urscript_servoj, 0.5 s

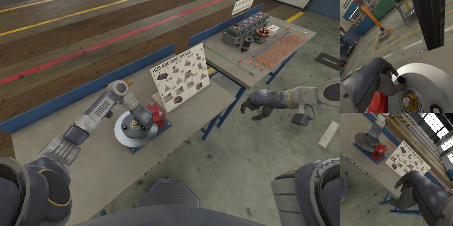R joints 96 86 -89 113 106 -60 -33, 380 -308 312, 0 0 -100, 71 71 0, 16, tips 15 25 124, 15 69 125, 6 44 74, -10 40 66, -22 39 59. L joints 42 45 -72 76 79 -95 -92, 416 128 134, 0 0 -100, 51 86 0, 14, tips 18 -25 125, 15 -66 126, 7 -44 74, -10 -40 66, -21 -39 60. Torso joints 728. Base. Head 0 57. Camera 101 1 756, 54 0 -84, 0 -100 0
servoj([1.6770, 1.5005, -1.5609, 1.9733, 1.8421, -1.0472, -0.5756]) # right
rq_move(211) # right
set_thumb([0.015, 0.025, 0.124]) # right
set_index([0.015, 0.069, 0.125]) # right
set_middle([0.006, 0.044, 0.074]) # right
set_ring([-0.010, 0.040, 0.066]) # right
set_little([-0.022, 0.039, 0.059]) # right
servoj([0.7246, 0.7880, -1.2587, 1.3349, 1.3846, -1.6534, -1.6035]) # left
rq_move(217) # left
set_thumb([0.018, -0.025, 0.125]) # left
set_index([0.015, -0.066, 0.126]) # left
set_middle([0.007, -0.044, 0.074]) # left
set_ring([-0.010, -0.040, 0.066]) # left
set_little([-0.021, -0.039, 0.060]) # left
set_torso([0.728])
set_base([0.000, 0.000, 0.0000])
set_head([0.0017, 0.9994])

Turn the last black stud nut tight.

servoj([1.6800, 1.4995, -1.5611, 1.9746, 1.8424, -1.0474, -0.5776]) # right
rq_move(212) # right
set_index([0.015, 0.068, 0.125]) # right
set_ring([-0.010, 0.040, 0.065]) # right
set_little([-0.021, 0.040, 0.059]) # right
servoj([0.8396, 0.7590, -1.3107, 1.4181, 1.3750, -1.6798, -1.6138]) # left
rq_move(226) # left
set_thumb([0.015, -0.029, 0.125]) # left
set_index([0.015, -0.065, 0.125]) # left
set_middle([0.007, -0.043, 0.073]) # left
set_ring([-0.010, -0.041, 0.066]) # left
set_base([0.000, 0.000, -0.0004])
